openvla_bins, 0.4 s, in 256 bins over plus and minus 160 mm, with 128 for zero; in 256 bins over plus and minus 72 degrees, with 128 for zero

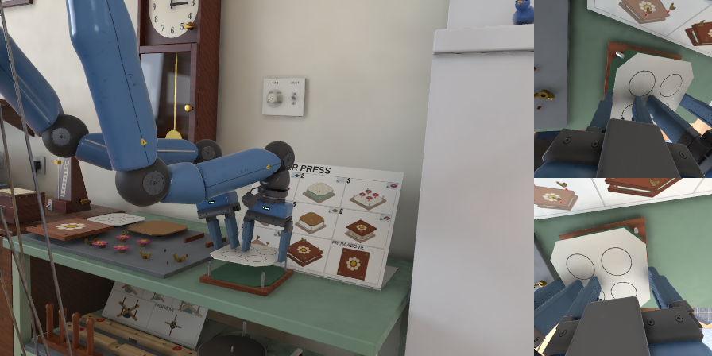R -7 171 1019, -14 98 16, 90 20 -39, 83. L -99 161 1059, 22 98 0, 88 -20 -42, 35. Base. Camera 1105, 5 -99 -12

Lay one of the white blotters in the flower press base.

128 150 131 128 128 128 222 128 151 131 128 128 128 94 128 128 128
